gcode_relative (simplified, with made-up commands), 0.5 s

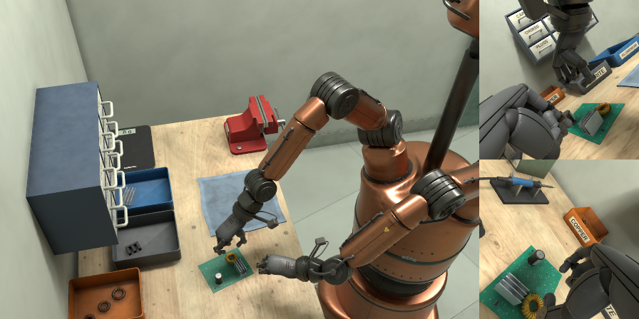R 560 -363 977, 6 9 -99, 88 -47 1, 21, tips 13 16 90, 14 63 92, 5 37 62, -9 34 56. L 553 -261 976, -1 -58 -81, -50 71 -50, 0, tips 18 -37 67, 15 -40 105, 5 -36 62, -8 -34 56. Camera 1208 106 2200, -57 -38 -73, -55 83 -1

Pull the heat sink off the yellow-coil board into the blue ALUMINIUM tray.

T1 G91 G1 X3.1 Y24.3 Z-24.6 A-0.7 B0.9 C0.8 S21.1
T2 G91 G1 X2.7 Y-30.2 Z-22.2 A0.4 B-0.4 C-0.3 S0.0
